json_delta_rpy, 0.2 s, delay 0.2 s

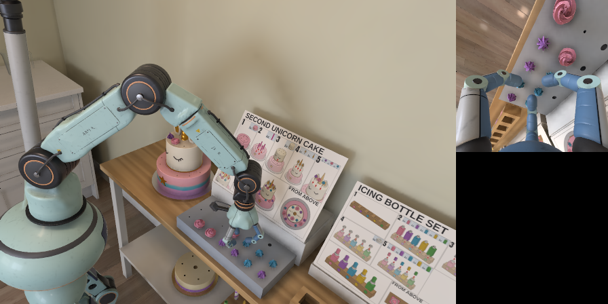R 466 -286 64, 1 0 -100, 94 33 1, 36, tips 0 -26 132, 22 13 132, -22 13 132. Base. Camera 62 -872 845, 41 73 -54, 89 -44 8

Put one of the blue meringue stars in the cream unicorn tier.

{"arm": {"position": {"x": 1.0, "y": -8.0, "z": -9.2}, "rotation": {"roll": 0.1, "pitch": 0.2, "yaw": 0.3}}}
